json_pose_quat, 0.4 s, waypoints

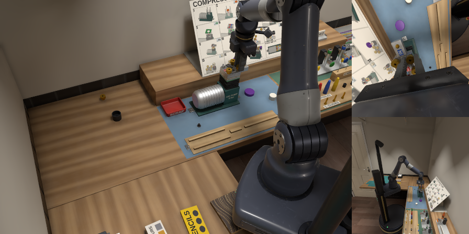R 345 -368 185, 1 0 -100, -75 66 0, 22. Base. Camera 79 685 964, 32 -63 -71, -89 -46 1
{"arm": {"position": [0.345, -0.368, 0.185], "rotation": [0.002, -0.411, 0.912, -0.002], "gripper": 0.022}, "base": [0.000, 0.000, 0.000]}

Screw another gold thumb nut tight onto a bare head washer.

{"arm": {"position": [0.346, -0.368, 0.185], "rotation": [0.004, 0.065, 0.998, -0.001], "gripper": 0.000}}
